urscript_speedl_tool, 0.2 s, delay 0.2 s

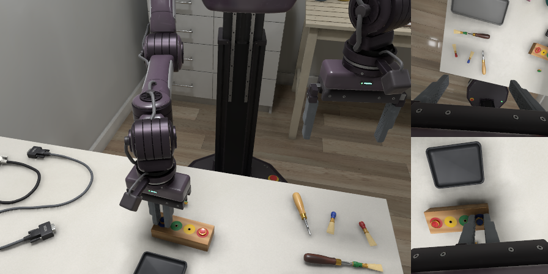R -85 569 448, 0 100 0, -96 0 30, 15. L 232 356 460, 0 100 0, -100 0 6, 110. Camera 610, 0 62 78, 100 0 0

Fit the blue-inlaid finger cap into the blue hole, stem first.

speedl(in_tool([0.000, 0.000, 0.000, 0.00, 0.00, 0.00]), a=5) # right
rq_move(255) # right
speedl(in_tool([0.000, 0.000, 0.000, 0.00, 0.00, 0.00]), a=5) # left
rq_move(0) # left
